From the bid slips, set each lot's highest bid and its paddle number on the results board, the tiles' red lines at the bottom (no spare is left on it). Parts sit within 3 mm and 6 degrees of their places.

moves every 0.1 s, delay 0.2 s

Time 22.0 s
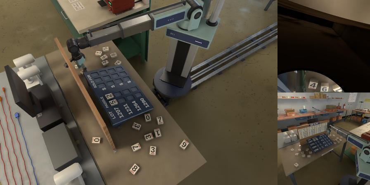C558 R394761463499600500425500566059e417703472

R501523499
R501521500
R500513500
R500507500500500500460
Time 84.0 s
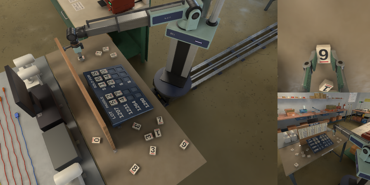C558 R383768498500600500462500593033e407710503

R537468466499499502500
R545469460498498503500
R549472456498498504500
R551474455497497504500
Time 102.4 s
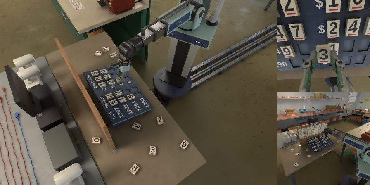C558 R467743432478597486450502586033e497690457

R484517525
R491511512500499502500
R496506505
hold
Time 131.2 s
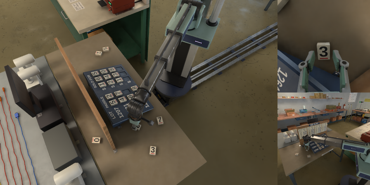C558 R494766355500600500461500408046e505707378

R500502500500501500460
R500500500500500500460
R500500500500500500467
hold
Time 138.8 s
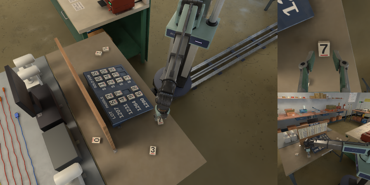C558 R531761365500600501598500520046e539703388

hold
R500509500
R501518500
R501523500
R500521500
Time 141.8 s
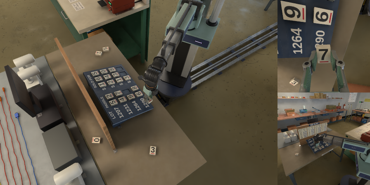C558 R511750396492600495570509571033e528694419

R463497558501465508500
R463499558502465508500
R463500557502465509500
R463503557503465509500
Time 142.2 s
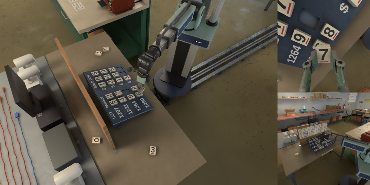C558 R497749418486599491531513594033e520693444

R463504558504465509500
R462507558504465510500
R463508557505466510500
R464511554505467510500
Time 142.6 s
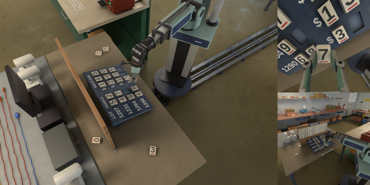C558 R485750437481597487491511599033e513695463

R466513548505468510500
R473514535504474508500
R481513522503481506500
R490509511502490504500
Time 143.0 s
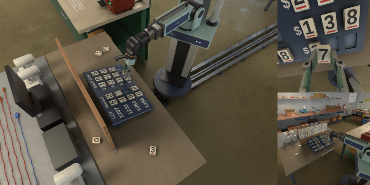C558 R475753452476596484458504591033e508697475

hold
R499502502501499501500
hold
hold
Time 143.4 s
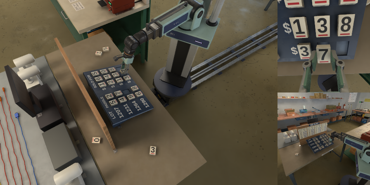C558 R471756456474595483447500585033e506701481

hold
R499504499500499500500
R498508498
R497510497
R497510498
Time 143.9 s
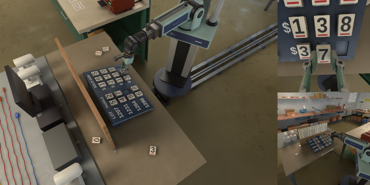C558 R471757456474595484447500585033e506702481

R497508498
R498507499500500500510
R499506499500500500506
hold
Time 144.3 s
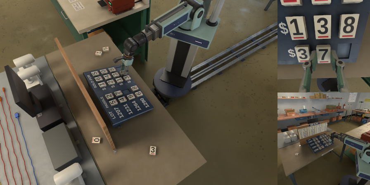C558 R470760456474595484447500585033e505704480

hold
R500499500
R501493502
R501486506
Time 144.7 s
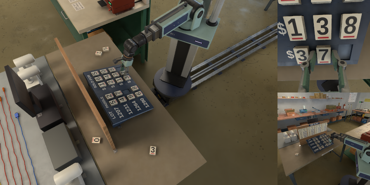C558 R470761455474595484447500585039e505705480

R495483518500500499500
R487483531500501498507
R477487544501504496500
R469492553502506494500
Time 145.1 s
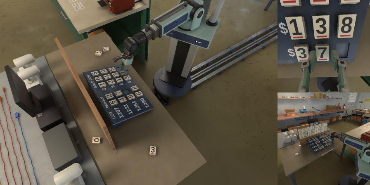C558 R470758457474595484447500585039e505702482

R465497557502508493500
R463500559503508492500
R463502560503509492500
R462502559504509492500
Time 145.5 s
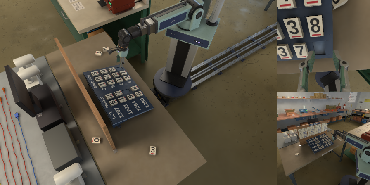C558 R461755473479597486451502587046e495699493

R462503559504509493500
R462503559504509493500
R462504560504509493500
R462504559504509492500
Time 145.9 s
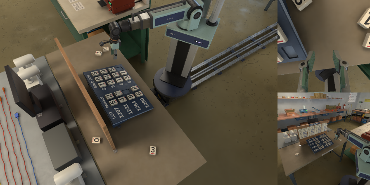C558 R447755496488599491462503592046e476698510

R464507556505509492500
R467510551505509493500
R475512539504507495500
R484512526503505496500
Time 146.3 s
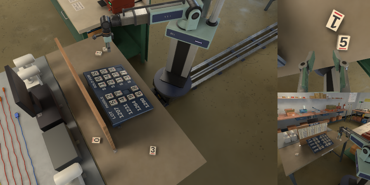C558 R436757513495600496471503596046e464699520

R492509514502503498500
hold
hold
hold
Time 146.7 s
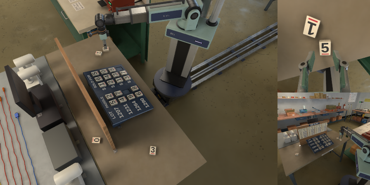C558 R429761524500600500477500597046e454703527

hold
R500510500
R500519500
R500523501
R500520501
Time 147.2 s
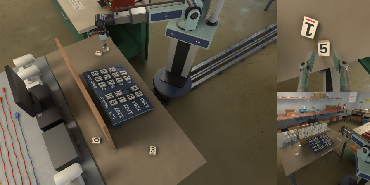C558 R429761524500600500478500598046e454703527

R500513500
hold
hold
R500500500500500500460
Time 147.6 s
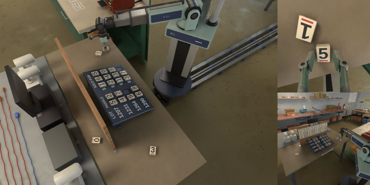C558 R429768524500600500478500597046e454709527

R500500500500500500460
R500500500500500500460
R500500500500500500462
hold
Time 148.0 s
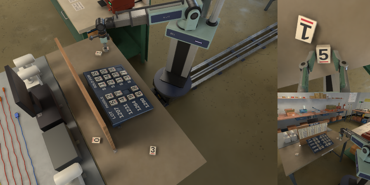C558 R429769524500600500478500597038e454709527

hold
R500499500
R500493499
R502485496
R510479485499499501500
R519477473499498502500
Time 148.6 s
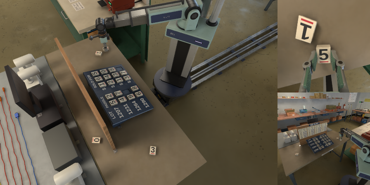C558 R429768524500600500478500597033e454709527

R528479459498495504500
R533482451497493506500
R536486446496491508500
R536488444495490509500
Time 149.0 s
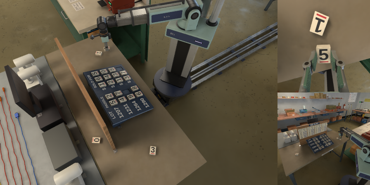C558 R435760514497600499475500597033e463702518

R537490443495490509500
R537490443495489509500
R537491443495489509500
R536493443496489509500
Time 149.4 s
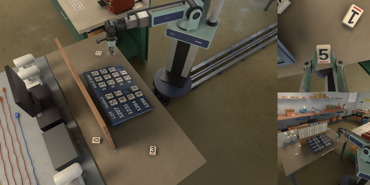C558 R446757498489599494465502594033e476700509

R534496445496490509500
R531499449497491509500
R522503460497492507500
R514507473498494505500
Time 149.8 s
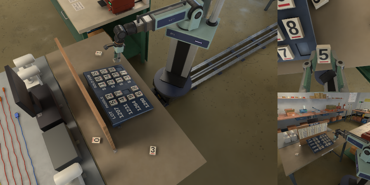C558 R458754479479597488454501589033e492698497

R506506485
hold
hold
hold
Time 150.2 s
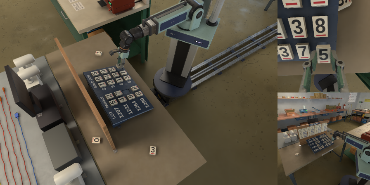C558 R464756468474595484447500585033e500700490

hold
R499505500
R498509499
R497511498
R497510498
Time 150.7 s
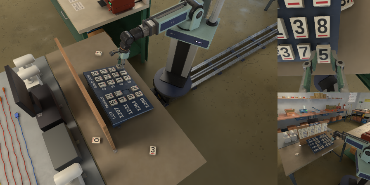C558 R464757468474595484447500585033e500702490

R498509498
R498508499500500500510
R499505499500500500506
hold
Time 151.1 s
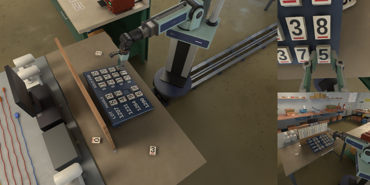C558 R463760467474595484447500585033e499704489

hold
R500500500
R502493501
R505486499
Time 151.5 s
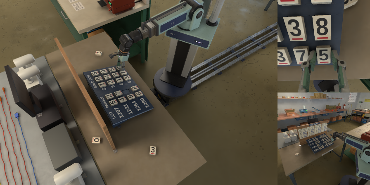C558 R463761467474595484447500585039e499705489

R509479490501498501500
R512475477502496502540
R515475464503491505540
R516476455505486508540
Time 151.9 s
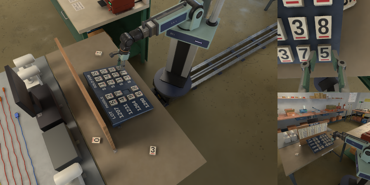C558 R464758466474595484447500585039e500702488

R517479450507483511540
R517481448508481512533
R516482446509480513500
R516483446509480512500
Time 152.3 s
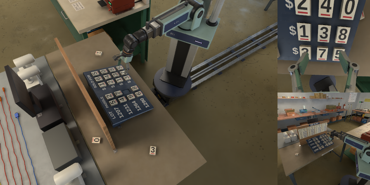C558 R470749451467593486435488575087e509695473

R516484445510480512500
R516484445511480512500
R516483445511480512500
R516483446512481512500
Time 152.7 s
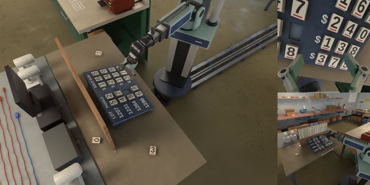C558 R474744435459590487423473558096e515693461

R516483446512481512500
R516484446513482512500
R516484445513482511500
R516484445514482511500
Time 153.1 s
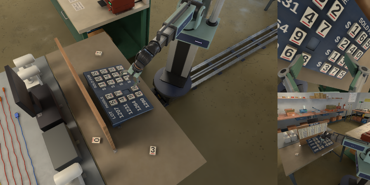C558 R479738417449585489418455535096e522690444

R516483445514482511500
R517483446515483511500
R517483446515483511500
R516483445515484511500
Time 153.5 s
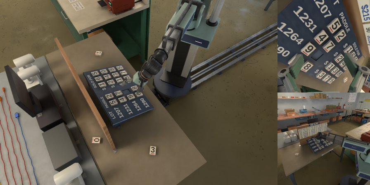C558 R485733398440580491420441510096e530689426

R516483445516484511500
R515484445517484511500
R513484445517485511500
R511484445517485511500
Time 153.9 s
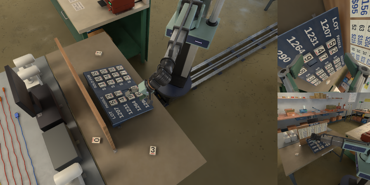C558 R490727380432573492428432484096e537687408

R507484443518486511500
R504485443518486511500
R499486443519486510500
R495487443519487510500
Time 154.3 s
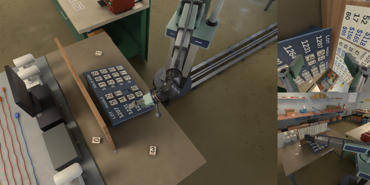C558 R494721362425566494442430458096e544686389

R490487443519487510500
R486488443519488510500
R482488444520488510500
R479489446520489510500
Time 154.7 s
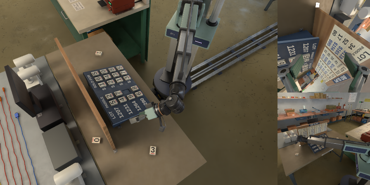C558 R493717343418558496458436435096e545686369

R476490447521489510500
R473491448521490510500
R470491450521490510500
R467491451521491510500
